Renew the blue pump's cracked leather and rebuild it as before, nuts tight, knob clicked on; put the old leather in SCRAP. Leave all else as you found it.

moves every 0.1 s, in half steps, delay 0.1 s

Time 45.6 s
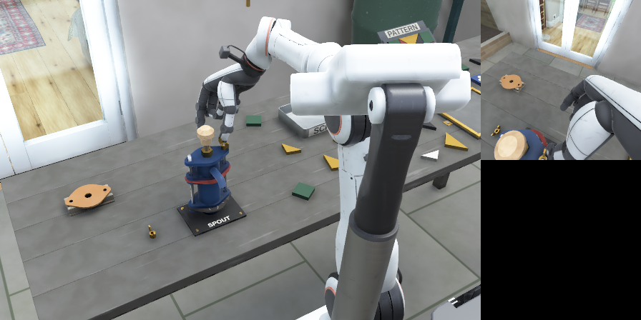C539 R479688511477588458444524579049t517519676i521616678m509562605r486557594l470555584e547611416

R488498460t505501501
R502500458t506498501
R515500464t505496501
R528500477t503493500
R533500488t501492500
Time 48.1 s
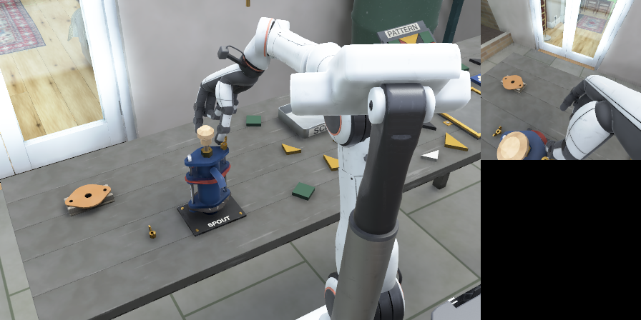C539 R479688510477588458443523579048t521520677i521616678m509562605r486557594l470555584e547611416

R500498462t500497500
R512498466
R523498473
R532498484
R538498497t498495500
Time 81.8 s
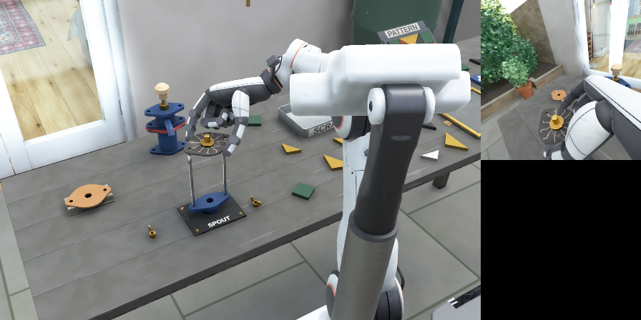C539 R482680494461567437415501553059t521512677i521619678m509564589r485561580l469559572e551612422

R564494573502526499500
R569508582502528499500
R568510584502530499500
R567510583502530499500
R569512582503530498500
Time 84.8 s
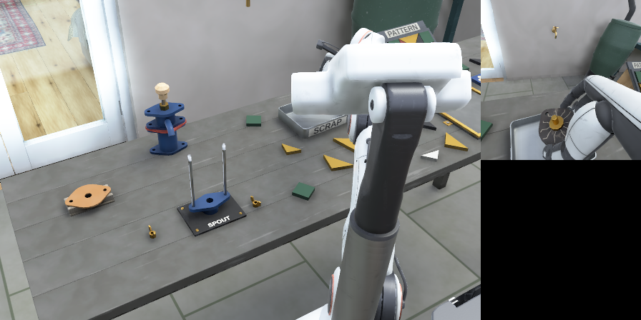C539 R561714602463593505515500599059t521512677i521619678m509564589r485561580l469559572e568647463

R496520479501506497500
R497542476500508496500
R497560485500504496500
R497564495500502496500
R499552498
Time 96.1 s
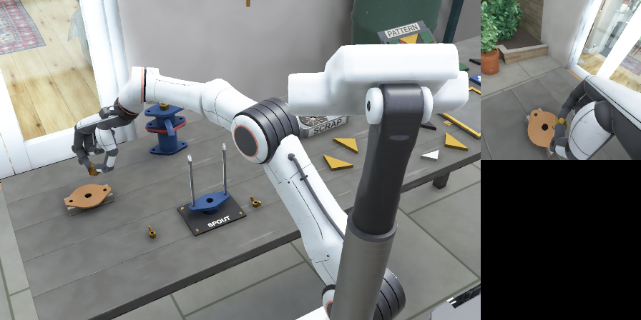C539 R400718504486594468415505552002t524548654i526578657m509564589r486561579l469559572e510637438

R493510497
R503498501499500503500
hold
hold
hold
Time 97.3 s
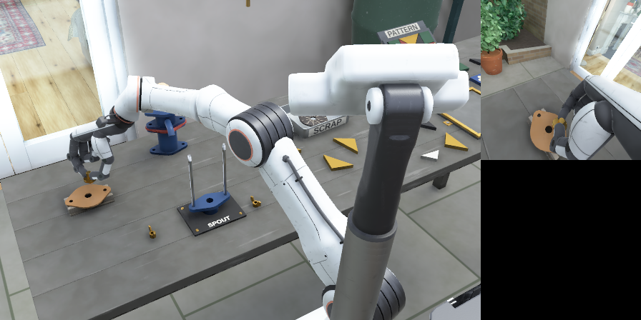C539 R399721504486594468414504551002t524548654i526578657m509564589r486561579l469559572e509638438

R494524480502500503500
R493532478
R495528482502500503500
R498522489
R501516494
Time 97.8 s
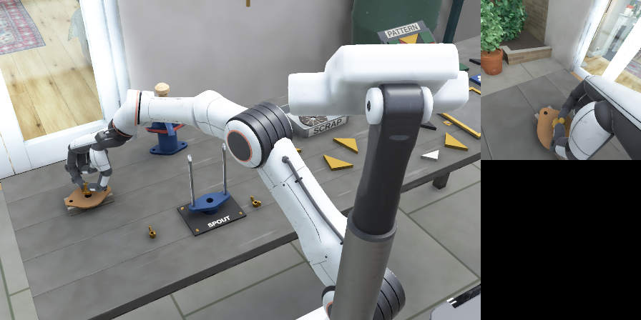C539 R397728500483594470414501550002t524548654i526578657m509564589r486561579l469559572e508637437

R502514499
R502514499
hold
hold
hold
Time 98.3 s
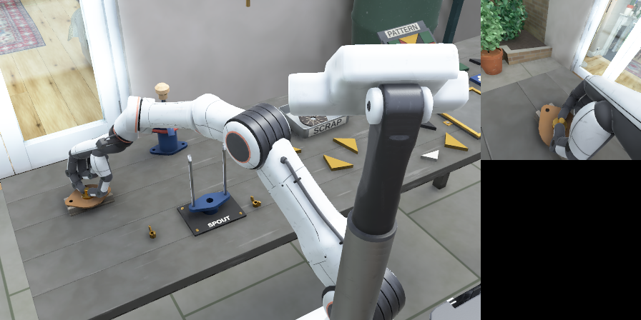C539 R397731499483594470414501550002t524548654i526578657m509564589r486561579l469559572e508638437

hold
Rt501503499i501497499
Rt500501500i500499500
Rt500499500i500501500
R502494499t500498500i500502500
R502486499t500498499i500502499
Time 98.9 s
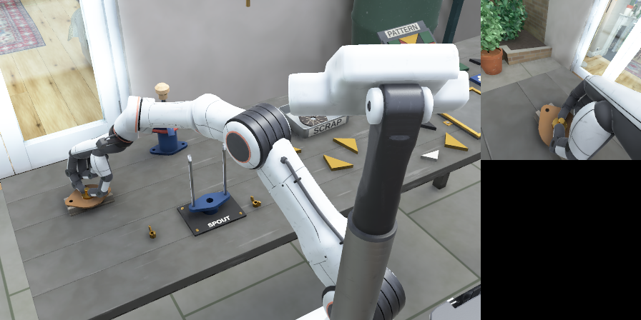C539 R397731500483594470414501550004t524546655i526579657m509564589r486561579l469559572e508638437

R503478498t500497499i499503499
R504476500t500493500i498511500m500498506r500498505l501498503
R503480501498500501500t499488503i498515500m500499508l500498504
R503486501495500503500t498485507i498518501m500500508r500497510l501497508
R504492502492500505500t495486514i497517510m499500509r500499506l500499505
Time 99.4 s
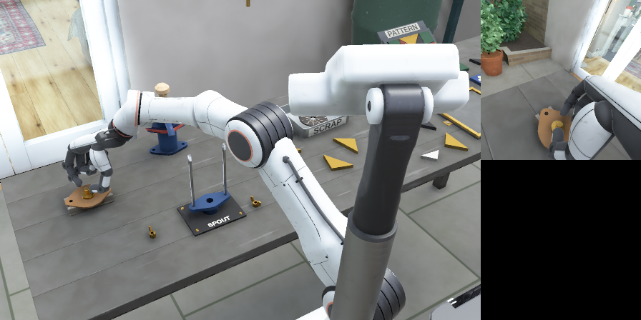C539 R397726500483593469414501551021t524536656i524593657m509563596r486559584l469557576e509637436

R505496504490500506500t498486518i498517521m499499507r500500505l501500503
R506496506490500506500t502486513i499512516m500499506r500500503l501500502
R508496505490502506500t501482507i500514508r500500503l501500502
R507498503490502506500t500483502i500516502r500500503l500500502
R506500501490500506500t500487501i500515501r500499502l500500502
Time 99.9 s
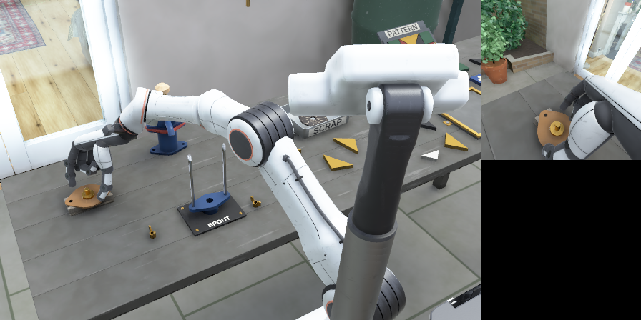C539 R397726500477589460414501551065t522507677i521623678m509562605r486558592l469556582e510639440

R505498504490500506500t501494500
R506496506490500506500t500499500r500499501l501499501
R507496503490500506500t499501500l501499501
R507498503490500506500
R505498504490500506500
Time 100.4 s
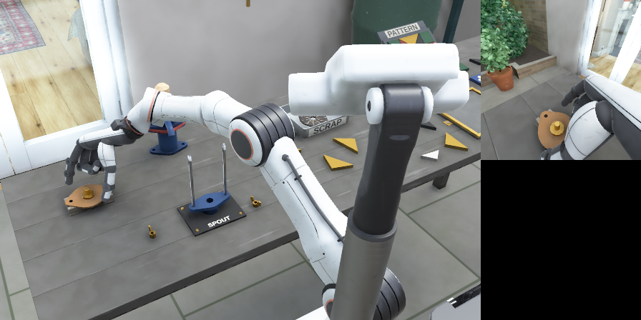C539 R398725501473584453414501551074t522502677i522631678m509562605r486557594l470555584e510641443

R505498504490500506500
R507498503490500506500
R507498503490500506500
R505496504490502506500
R505498504490500506500
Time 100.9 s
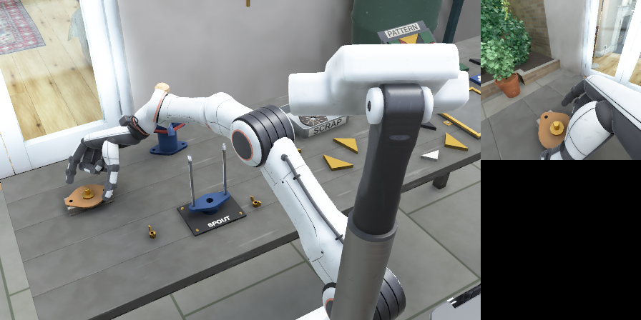C539 R399725502468577445414500551073t522502677i522631678m509562605r486557594l470555584e511644446

R507498503490500506500
R507500503490500506500
R504496502490500506500
R504498502490500506500
R507498503492500505500
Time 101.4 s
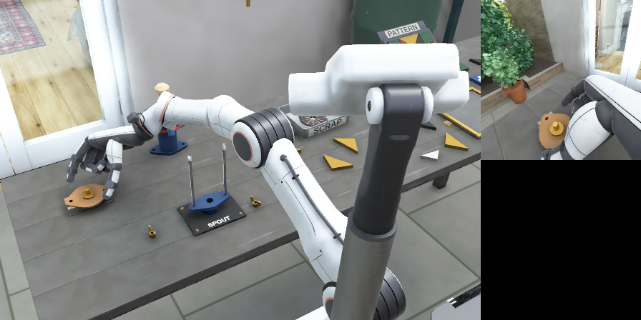C539 R399724502463569438414500551073t522502677i522631678m509562605r486557594l470555584e511648450

R506498501495500503500
hold
R502498499
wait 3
R502498499
R501498497
hold
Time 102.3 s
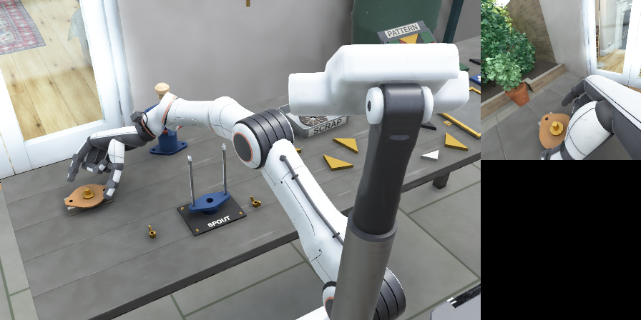C539 R399725503462567436414500551073t522502677i522631678m509562605r486557594l470555584e511649451

hold
hold
R500514496
R496530491498500501500t500501500i500497500
R495534489t500504500i500495500
R497524492i500495500
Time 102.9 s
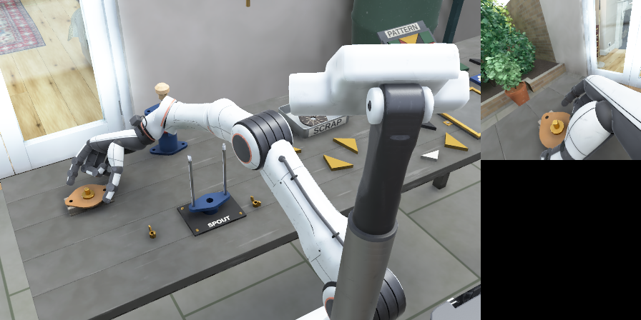C539 R398729501462567436414500551072t522502677i522629678m509562605r486557594l470555584e510651451

R501510497t500503500i500495500
Rt500503500i500495500
Rt500503500i500495500
Rt500504500i500495500
Rt500504500i500495500
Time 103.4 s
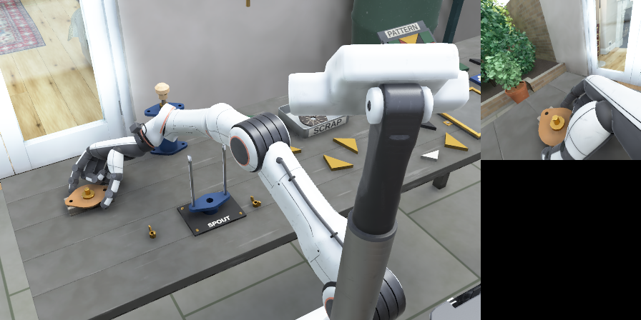C539 R398732501462567436414500551062t522508677i522621678m509562605r486557594l470555584e510652451

Ri500495500
Ri500497500
Rt500507500i500493500m500500497r500501497l500501498
Rt500512500i501488500m500499495r500500496l501501496
Rt500512500r500500496
Rt500514499i501487499m500500495r500500496l501501496
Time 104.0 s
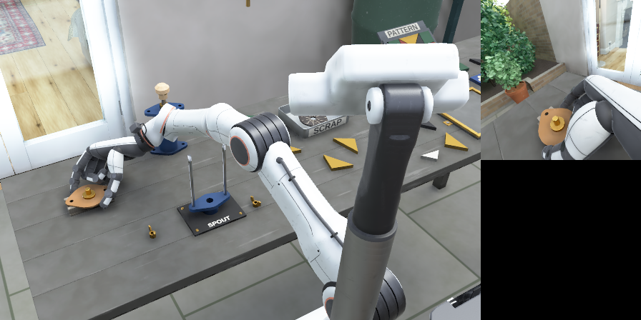C539 R398732501462567436414500551058t522510677i522618678m509561601r486557590l470556581e510652451

Rt500514500m500500495r500500496l501501497
Rm500500496r500500496l500501497
Rt501513500m500500496r500501496l500501497
R503496498m500500496r499501496l500501497
R503482498m500500496r499501496l500501497
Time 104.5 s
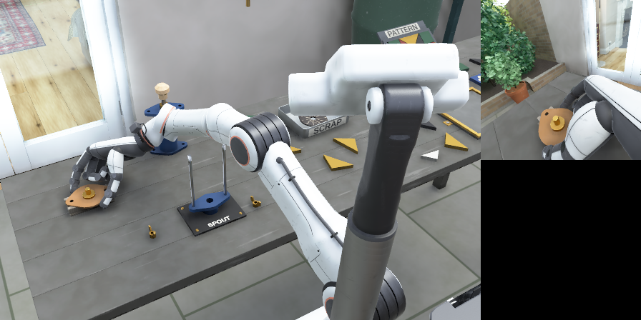C539 R398732501462567436414500551058t521510677i522618678m509561594r486558584l470558576e510652451

R502468499m500501497r499501496l500501497
R502460499
R502464499m500502498r500502498
R502476499
hold
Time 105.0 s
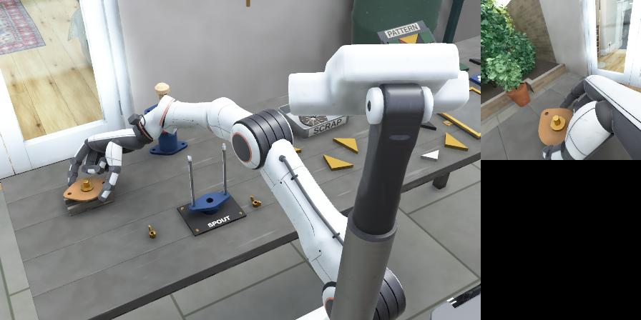C539 R398724500462567436414500551059t521510677i522618678m509563590r486559580l469559573e511649450

Rm500501499r500502499
hold
R504494500
R509474499
R516448499
R524420497503500501500
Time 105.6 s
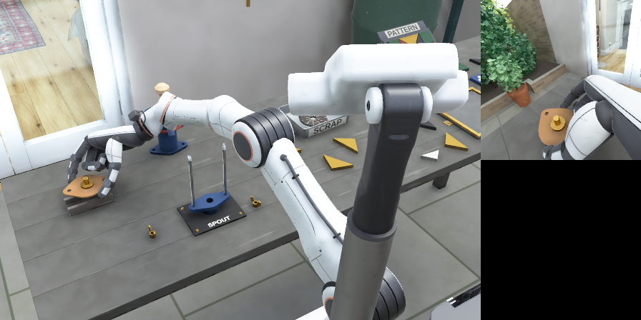C539 R399719500462567436414500551060t521510677i522618678m509564589r486561579l469559573e512646449

R528402496
R532390494
R533394496
R543398494
R558408494
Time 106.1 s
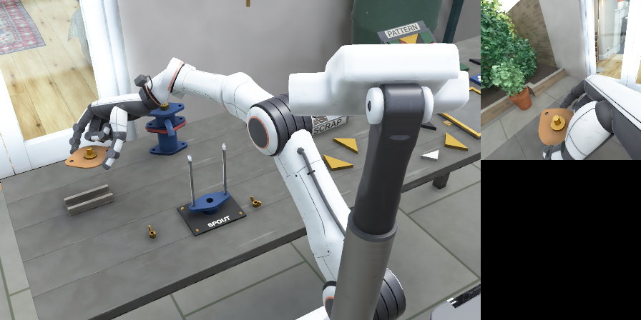C539 R408692499461567437414499552060t521510677i522618678m509564589r486561579l469559573e520633441

R577422491500498500500
R591440489
R601462490500498500500
R609478489
R611492488499498498500
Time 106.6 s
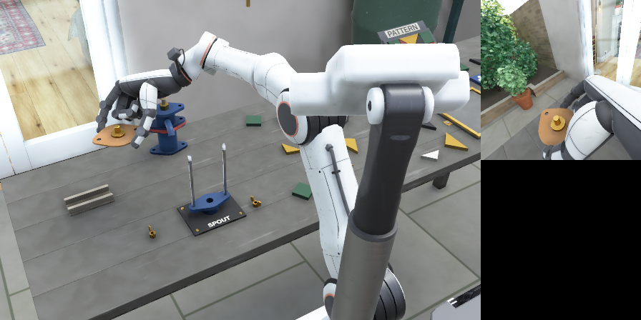C539 R429679497461568438415498552060t521510677i522618678m509564589r486561579l469559573e531622434

R611498488
R609500489
R614500489
R613500487
R608502487
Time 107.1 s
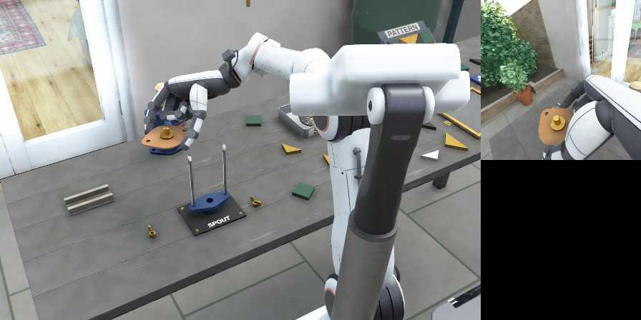C539 R462678494460568438415498553060t521510677i522618678m509564589r486561579l469559573e546613423

R601504490
R586510493
R553522494
R519530497
R503524498
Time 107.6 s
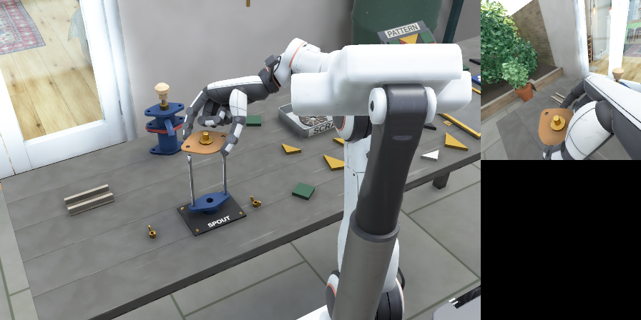C539 R479681492461568438415498552060t521510677i522618678m509564589r486561579l469559573e551612419

hold
hold
hold
hold
R501502497
R501506497
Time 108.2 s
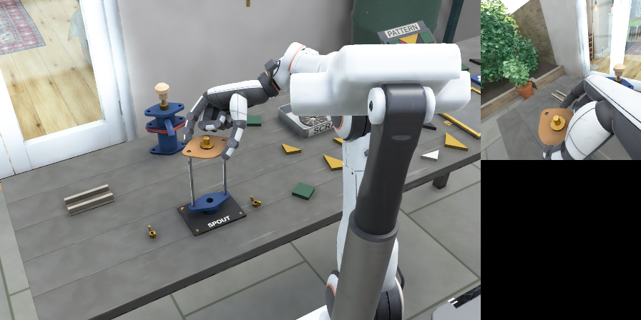C539 R479683492462568437414499551060t521510677i522618678m509564589r486561579l469559573e550612421

R502508499
R502506499
R502506499
R502506499
R502508499
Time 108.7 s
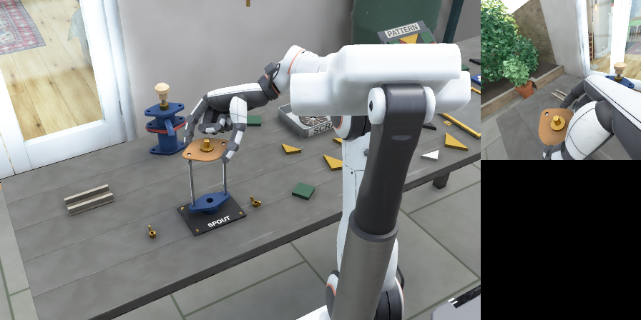C539 R479686492462568437414499551060t521510677i522618678m509564589r486561579l469559573e550613422

R501506497
R501502497t502514500
hold
hold
R502506499
